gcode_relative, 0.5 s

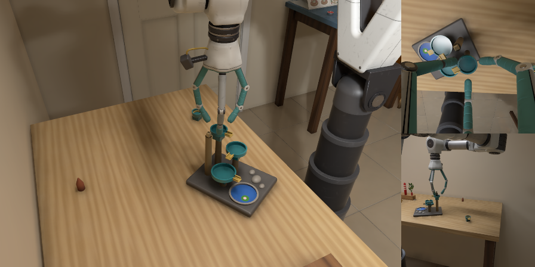R 370 -11 145, 0 -1 -100, -32 -95 1, 47, tips 0 -29 199, 26 15 200, -26 15 199. Base. Camera 599 574 588, -24 -76 -61, -95 30 0

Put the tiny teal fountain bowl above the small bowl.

G91 G1 X-5.0 Y-86.2 Z-1.9 A0.1 B-0.1 C-10.6 S48.4
